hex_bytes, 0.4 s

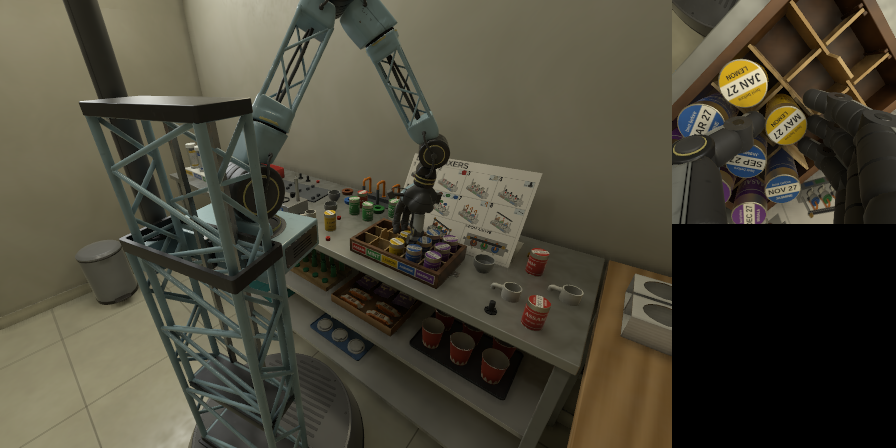R 216 485 854, -16 98 9, -4 -10 99, 45, tips 0 -33 175, 30 28 177, 0 35 179, -30 28 177. Base. Camera 1367, -1 46 89, 100 3 0

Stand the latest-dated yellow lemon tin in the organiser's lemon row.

800800800800800800A0D8007A180080087D80E80082A7FF80087D80E800800800
